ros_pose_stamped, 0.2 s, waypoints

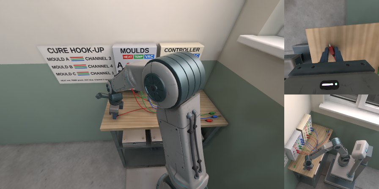R 424 291 14, -1 18 -98, 100 0 -1, 20. Base. Camera 8 146 539, 76 -4 -65, -6 -100 0
pose: {position: {x: 0.4242, y: 0.2911, z: 0.0145}, orientation: {x: -0.703, y: -0.705, z: -0.059, w: 0.068}}
gripper: {position: 0.0197}
base: {forward: 0.0000, left: 0.0000, turn_left: 0.000}

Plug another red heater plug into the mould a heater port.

pose: {position: {x: 0.4240, y: 0.2871, z: 0.0165}, orientation: {x: -0.684, y: -0.683, z: -0.177, w: 0.183}}
base: {forward: 0.0002, left: 0.0000, turn_left: 0.000}
